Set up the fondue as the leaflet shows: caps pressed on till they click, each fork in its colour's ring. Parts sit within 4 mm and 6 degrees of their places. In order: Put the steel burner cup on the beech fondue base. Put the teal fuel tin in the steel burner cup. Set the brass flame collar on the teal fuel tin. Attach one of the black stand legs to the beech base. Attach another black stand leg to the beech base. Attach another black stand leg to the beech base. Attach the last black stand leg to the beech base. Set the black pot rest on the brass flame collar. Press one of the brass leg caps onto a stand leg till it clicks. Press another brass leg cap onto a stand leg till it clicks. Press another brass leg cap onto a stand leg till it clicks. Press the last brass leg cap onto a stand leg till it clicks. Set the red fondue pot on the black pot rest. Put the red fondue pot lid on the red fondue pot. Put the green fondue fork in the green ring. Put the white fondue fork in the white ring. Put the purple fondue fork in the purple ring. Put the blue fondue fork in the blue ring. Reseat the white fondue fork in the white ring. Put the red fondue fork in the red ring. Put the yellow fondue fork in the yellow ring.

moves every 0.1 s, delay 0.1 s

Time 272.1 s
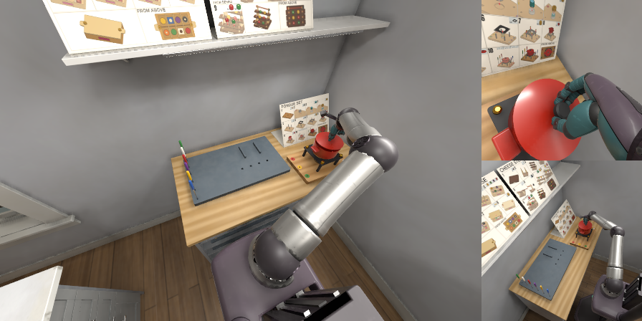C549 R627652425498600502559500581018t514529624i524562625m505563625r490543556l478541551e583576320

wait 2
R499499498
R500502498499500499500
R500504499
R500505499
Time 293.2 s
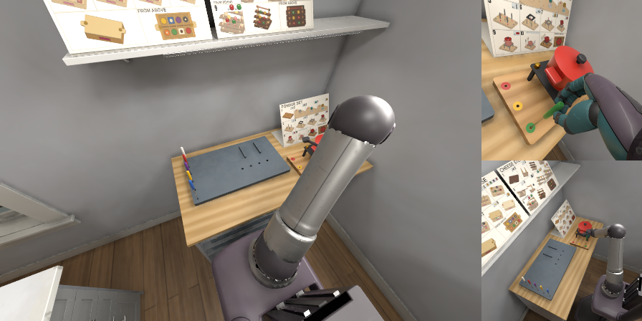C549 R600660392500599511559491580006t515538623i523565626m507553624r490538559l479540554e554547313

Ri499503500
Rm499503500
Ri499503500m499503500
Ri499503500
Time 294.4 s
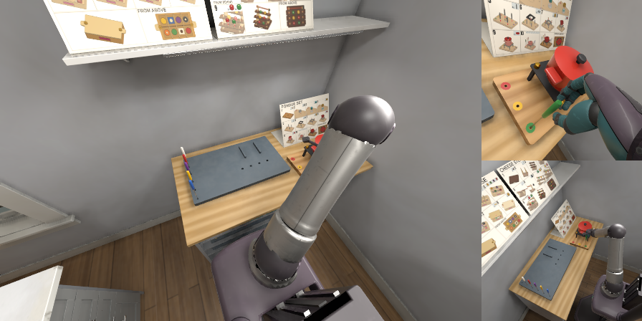C549 R600660392500599511559491580018t515535624i521573626m504563624r490538559l479540554e554547313

Rt499494500m500504500
Rt499494500m500504501
Rt499493500m500504501
Rt499493500m500504501
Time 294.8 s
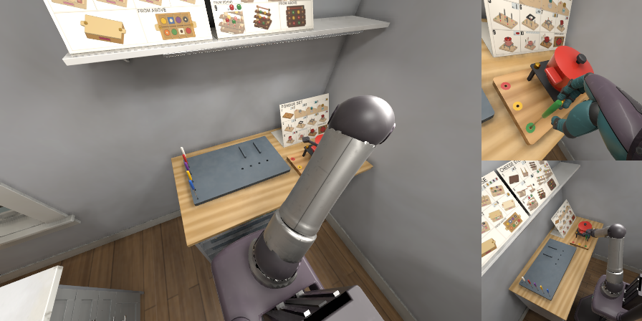C549 R600660392500599511559491580028t515529624i521575625m504567624r490538559l479540554e554546313

Rt499493500m500504500
Rm500504500
Rm500504500
hold
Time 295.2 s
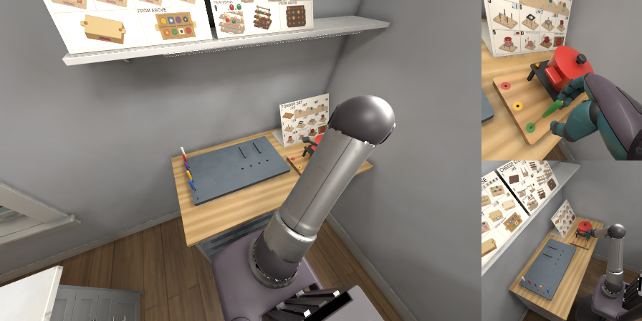C549 R600660392500599511559491580038t513521624i521575625m504572625r490538559l479540554e554547313

hold
hold
R500488499t502502500i503496500m502497500r500503507l500499505
R499477499500499500500
R499468501498496499500t502501500i502499500m502500500
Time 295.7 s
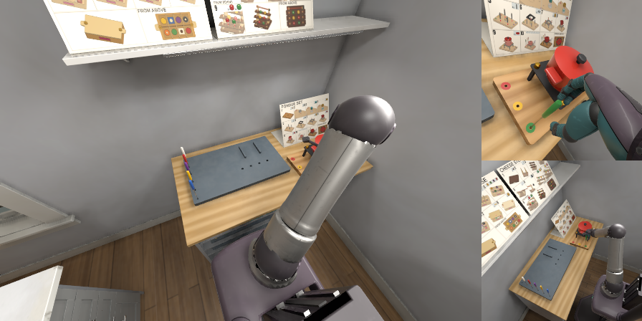C549 R600660392500599511559491580040t513520624i521575625m504575625r490538559l478540554e555546312

R497467503496493498500t501506500i501500500m500499500
R496478505495490497500t500501500
R495493506495489497500t500504500i500497500m500497500
R496502505496491498500t500498500i500498500m500499500
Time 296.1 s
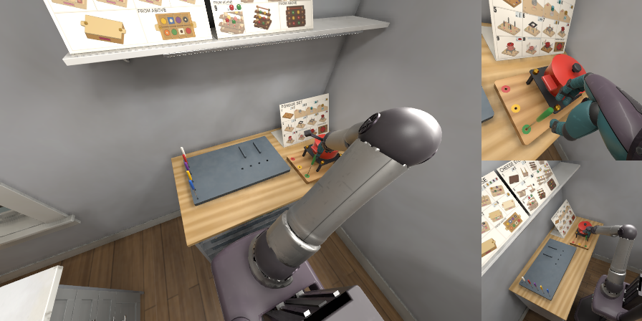C549 R600652393501600509556492583034t515524624i524573625m506573625r490541566l478539559e564546300

hold
hold
R499500499
hold
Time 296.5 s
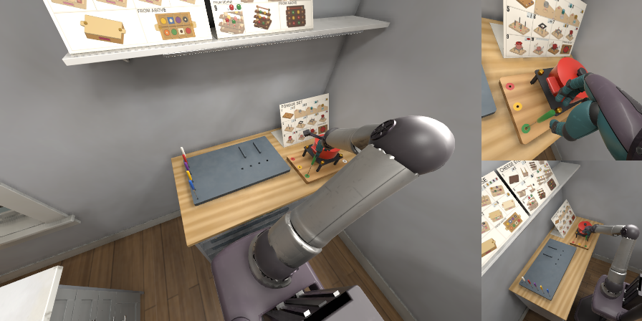C549 R599651394503600505548495588033t515523624i524571625m506571625r490541566l478539559e568548298

hold
R499509499t500505500i500495500m500495500
R499519499
R498525499i500495500m500495500
R498524499t500504500i500495500m500495500
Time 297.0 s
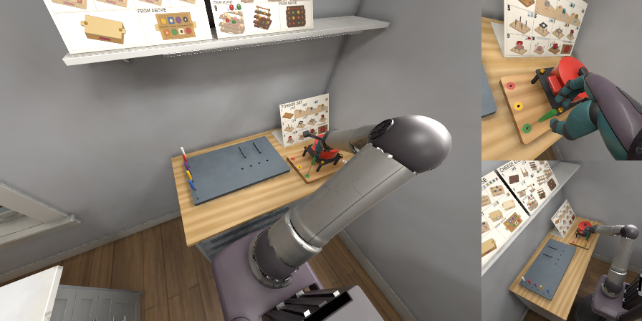C549 R599654395502600505548495588027t515526624i524567625m506568625r490541566l478539559e568548300

R499517499t500504500i500495500m500495500
Rt500504500i500495500m500495500
Rt500504500i500495500m500495500
Rt500504500i500495500m500495500
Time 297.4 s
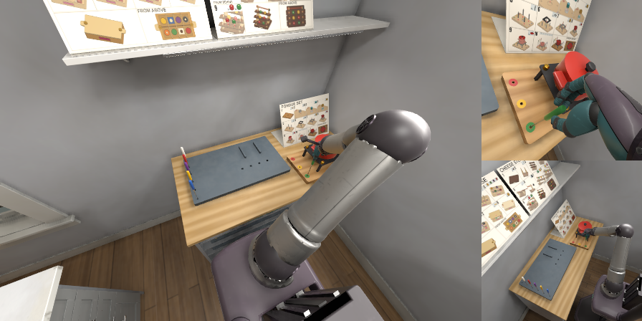C549 R599660395502600505547495588016t515531624i524562625m506562625r490541566l478539559e566549306

Rt499504500i500495500m500495500
Rt499504500i500495500m500495500
Rt500505500i500494500m500495500
Rt500502499i499499499m500499499
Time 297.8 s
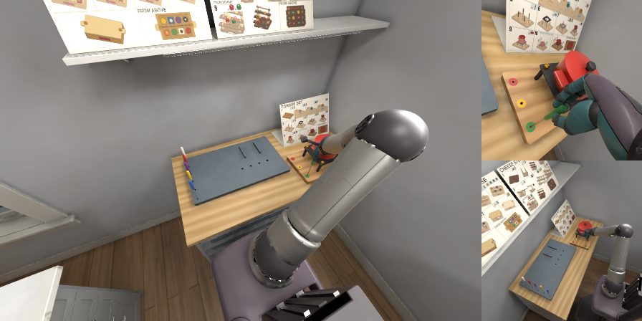C549 R599661395502600505547495588007t515534625i524556626m506556626r490541566l478539559e566549306

Rt501506498i499498499m500498499
Rt501511496i498497498m500496497r500500497l501501498
Rt501512496i499495498m500495497
Ri499494498l501501497
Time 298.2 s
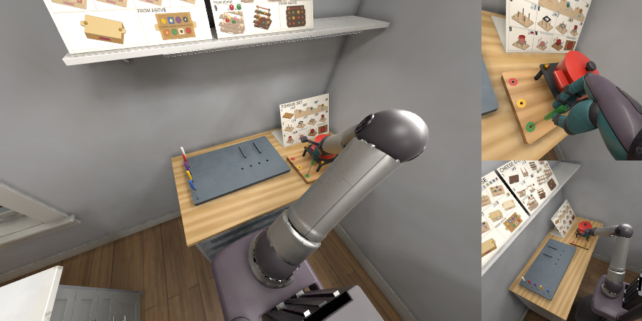C549 R599661395502600505547495588005t515536624i524556626m506556626r490541565l478539559e566549306

Rm500494498r499499498
hold
Ri498494498r500499499
Rm499494497r500499499
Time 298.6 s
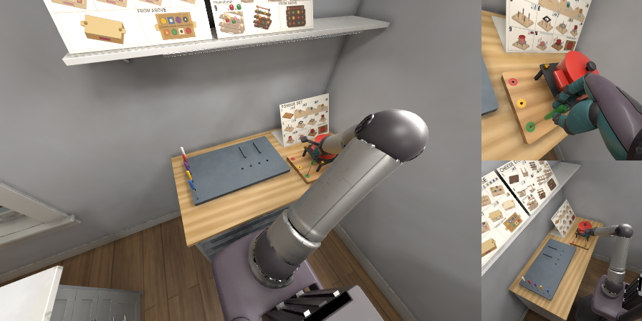C549 R599661395502600505547495588004t515536624i524555625m507556625r490540562l479540556e566549306

Rm499495498
Rr500499498
hold
hold
hold
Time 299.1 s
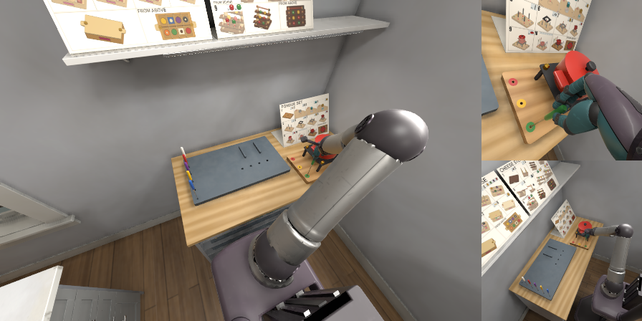C549 R599661395502600505547495588004t515536624i524555626m506555626r490539560l479540556e566549306

hold
R499493499
R499486499
R499480498
R500478498e507496481
R501478497501500501500e508497479
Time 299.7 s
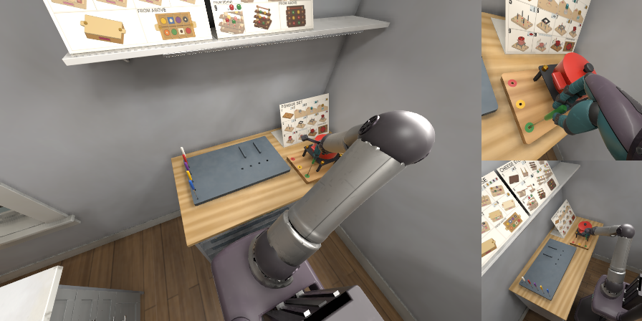C549 R599658395503600505547495588004t515536624i524555626m506555626r490539560l479540556e567549303

R502479496503500502500e508497479
R503488494505500503500e508499482
R503498492506500503500e508501488
R502504494505500503500e506502493
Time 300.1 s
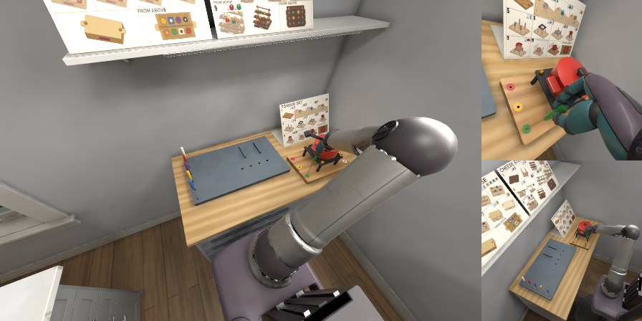C549 R599651394501600507548493588004t515536624i524555626m506555626r490539560l479540556e569548297

Re504502497
hold
hold
hold
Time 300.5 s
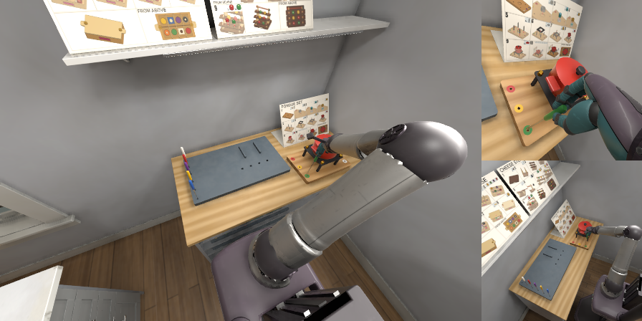C549 R600652393498599511548491587004t515536624i524555626m506555626r490539560l479540556e570548296

R501500499
R502502498
R504503498
R504504498
R503505498
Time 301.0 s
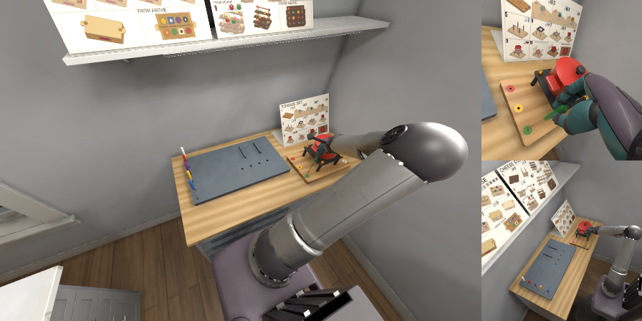C549 R600653393498599511548491587004t515536624i524555626m506555626r490539560l479540556e571549296

R502505498
R500505499
R499505499
R499505499500500499500
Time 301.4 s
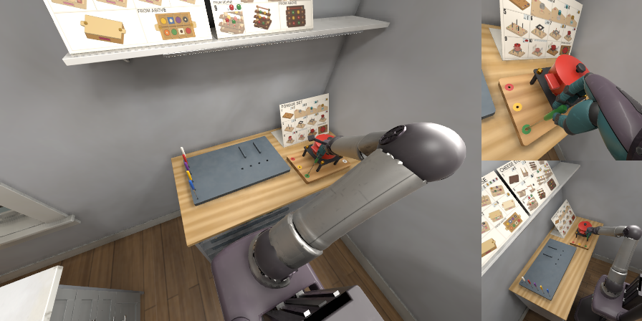C549 R602655392498599511548491587004t515536624i524555626m506555626r490539560l479540556e571549296

R499505499
R497505500500500498500
R497506500501500498500
R496506501501500498500
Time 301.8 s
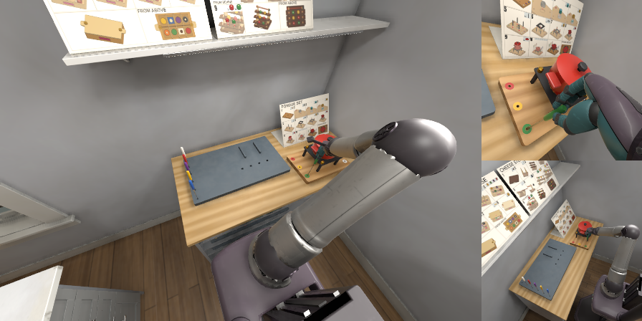C549 R601657392499599511548490587004t515537624i524555625m506556626r490539560l479540556e570549299

R496506501501500498500
R496505501501500498500
R497505500
R498505500500500498500
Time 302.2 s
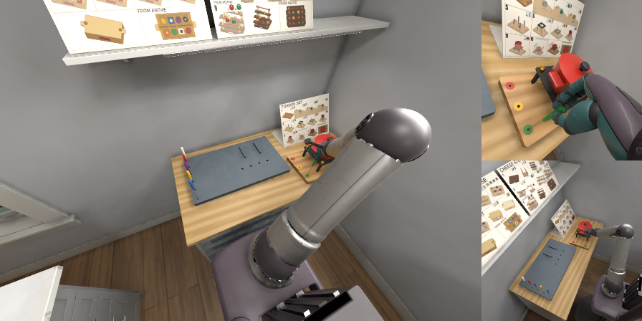C549 R600659393501599512548489587003t515537624i524554625m506556626r490539560l479540556e563548305

R499505499
R499505499
R500504499
R500503499
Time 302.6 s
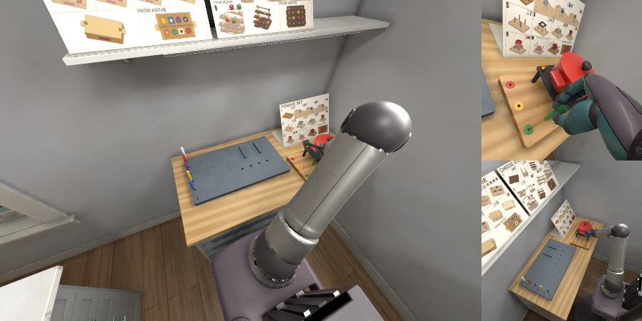C549 R600661393503599512547488587003t515537624i524554625m506556626r490539560l479540556e559547310

hold
hold
hold
Rt499500500i500502500m500503500r500499498
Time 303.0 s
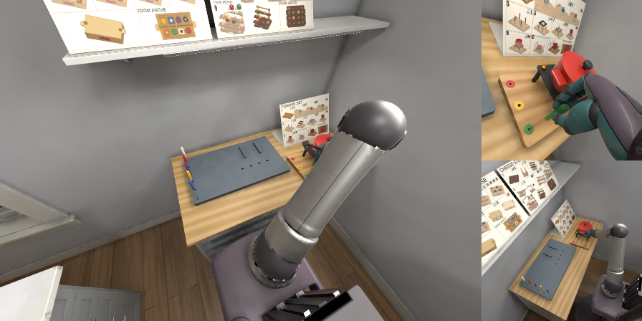C549 R600662393503599512547488587003t515537624i524554625m506556626r490539560l479540556e559548311

Rt499500500m501503500
Rt500501500i499503500
Rt501500500i499503500m501503500
hold
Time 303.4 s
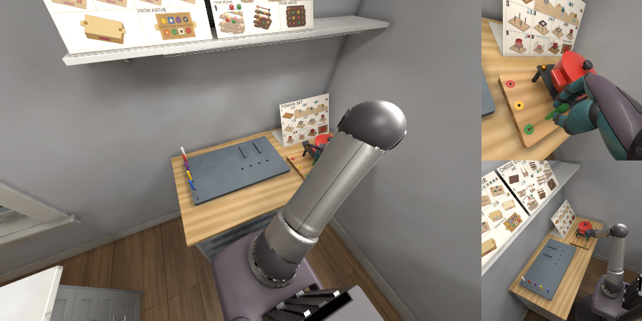C549 R600662393503599512547488587007t515536624i523558626m507559626r490538559l479540556e559548311

Ri500502500m501503500
Ri500502500m500503500
Ri501502500
Ri500502500m499503500
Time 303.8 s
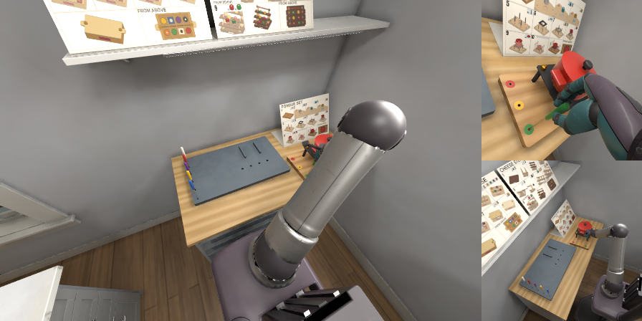C549 R600662393503599512547488587010t516536624i523561626m507563626r490538559l479540556e559548311

Ri499503500
Rm499503500
Ri499503500
Ri499503500m499503500
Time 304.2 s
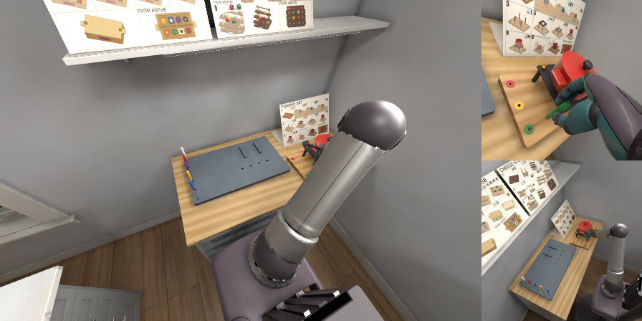C549 R600662393503599512547488587014t516536624i522564626m506566626r490538559l479540556e559548311

hold
Rt499494500i499503499m499503499
hold
Rt499493501i499503500m499503500
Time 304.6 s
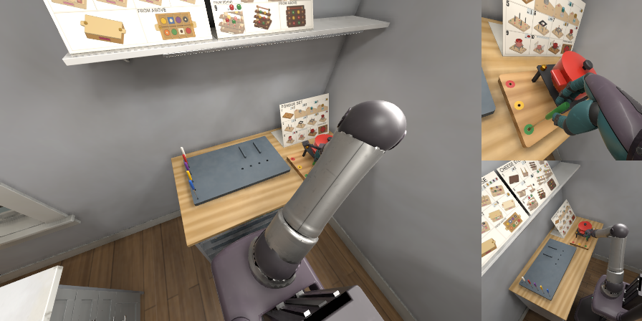C549 R600662393503599512547488587017t516535624i521566625m505569626r490538559l479540556e559548311

Rt499492501i500505501m499503500
Rt499492501m499503500
Rt499494500i500504500m500503500
Rt499494500i500503500m500503500
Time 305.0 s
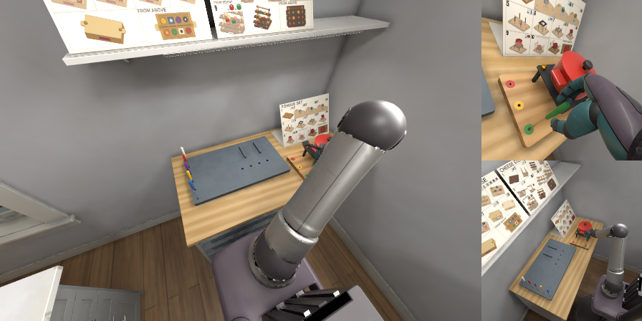C549 R600662393503599512547488587032t514525625i521572626m504573625r490538559l479540556e559548311

Ri500503500
hold
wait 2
R499488499t502503500i503500500m502499500r500503507l500499504
R499477499t502507499i502498500m502498500l500499503
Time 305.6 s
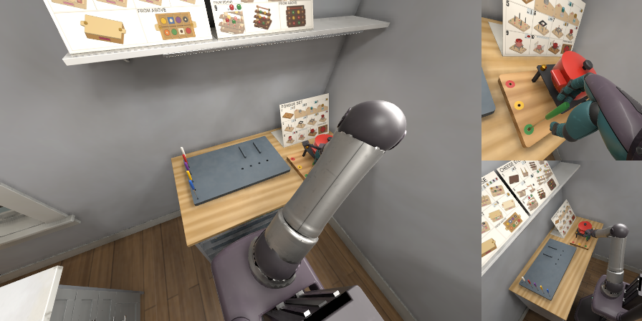C549 R600662393503599512547488587040t513520625i521575626m504575626r490538559l479540556e559548311

R500468499499502500500t502502500i502496500m502496500l500499503
R501468499498504500500t501504499i500497499m501498499e518496466
R501477501495507501500t500498500i500498500m500498500e511498481
R501488503494509501500t500498500e505501496
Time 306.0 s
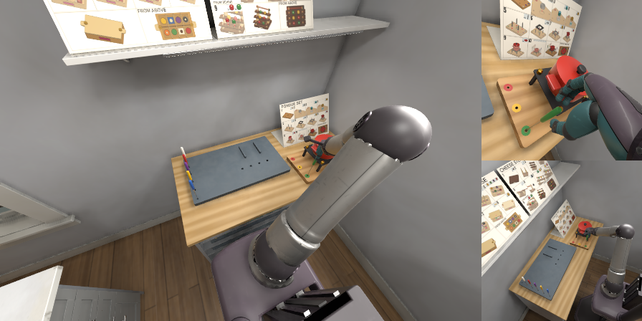C549 R600654393503599511549489587032t515524624i523572625m506572625r490541565l479539559e563546302

R500496503495508501500e500501504
hold
hold
hold
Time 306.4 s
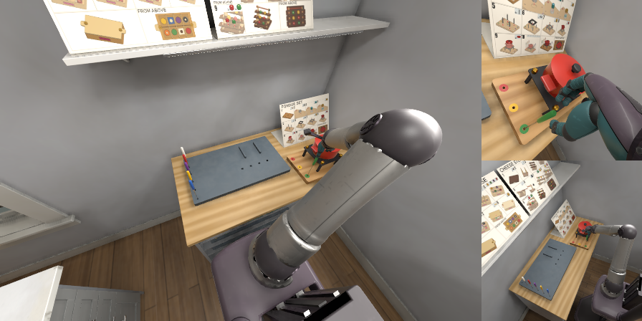C549 R601651394503600506556494583033t515523624i523571626m506571625r490541566l479539559e564546301

hold
R500510499499500500500t500505500i501494500m500495500
R500519499
R500526499499500499500t500505500i500494500m500495500
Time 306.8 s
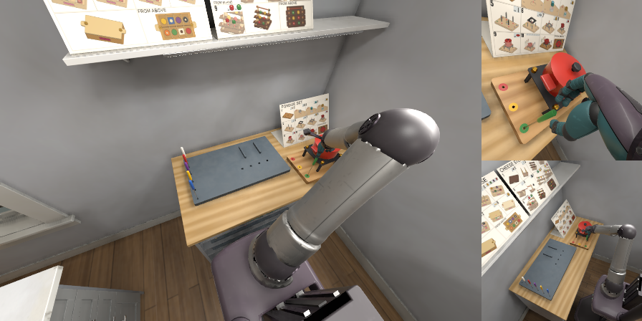C549 R601652394503600505557494582032t515523624i523570626m506570626r490541566l479539559e564546302

R500524499t500504500i500494500m500495500
R499517498t500504500i500494500m500495500
R499509498500500500500t500504500i500494500m500494500
Rt500504500i500494500m500494500
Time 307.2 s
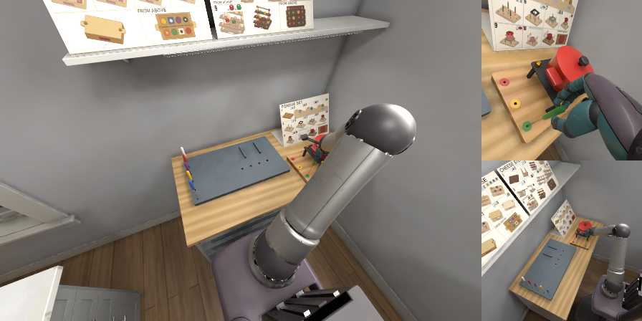C549 R601660394503600504556495582017t515530624i524561626m506563626r490541566l479539559e562548308

R500500499t500504500i500494500m500494500
Rt500504500i500494500m500494500
Rt500504500i500494500m500494500
Rt500501499i499496499m500499499
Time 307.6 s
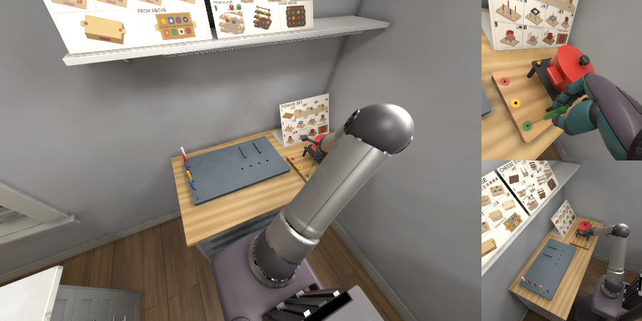C549 R601661394503600504556495582007t515534625i524555626m506556626r490541566l479539559e562548309

Rt500505498i499497498m500498498
Rt501510496i498496497m500497497r500500497l500501498
Rt502513496i499499498m500496498l501500497
Rt502510498m500497499l501501497
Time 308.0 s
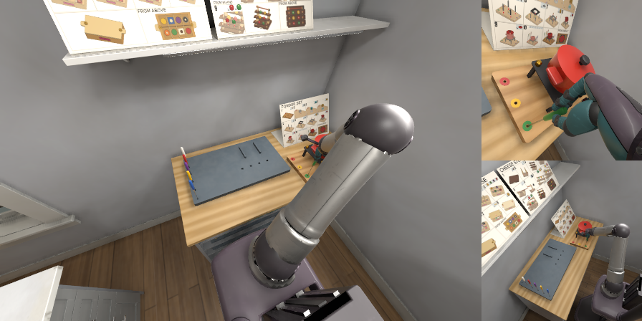C549 R601661394503600504556495582005t515534624i523552626m506555625r490541564l478539558e562548309

Rt501508498r500500497l501501498
Rr499499499l500500498
Ri499496499r499498499
Rr500498499
hold
